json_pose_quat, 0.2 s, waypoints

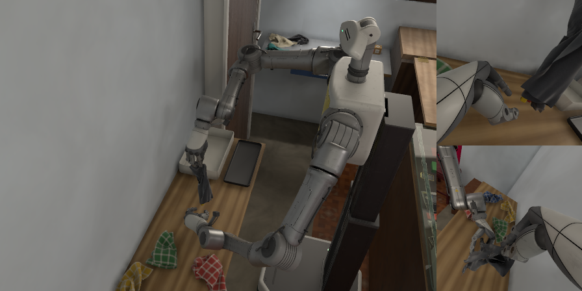R 563 168 292, 0 0 -100, 17 98 0, 0, tips 17 41 135, 25 53 135, 6 53 136, -11 51 132. L 550 210 54, 0 -87 -50, -100 -1 0, 17, tips 15 -28 134, 16 -74 135, 7 -47 80, -11 -43 72. Base. Camera 178 1222 1371, 21 -72 -66, -96 -29 1
{"right": {"position": [0.563, 0.168, 0.292], "rotation": [0.002, -0.087, -0.996, 0.000], "gripper": 0.000, "thumb": [0.017, 0.041, 0.135], "index": [0.025, 0.053, 0.135], "middle": [0.006, 0.053, 0.136], "ring": [-0.011, 0.051, 0.132]}, "left": {"position": [0.550, 0.210, 0.054], "rotation": [0.354, 0.615, -0.610, 0.353], "gripper": 0.017, "thumb": [0.015, -0.028, 0.134], "index": [0.016, -0.074, 0.135], "middle": [0.007, -0.047, 0.080], "ring": [-0.011, -0.043, 0.072]}, "base": [0.000, 0.000, 0.000]}

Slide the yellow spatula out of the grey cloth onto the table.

{"right": {"thumb": [0.020, 0.065, 0.125], "index": [0.022, 0.041, 0.130], "middle": [0.006, 0.045, 0.132]}, "left": {"position": [0.549, 0.199, 0.055], "gripper": 0.016, "middle": [0.007, -0.047, 0.081]}}
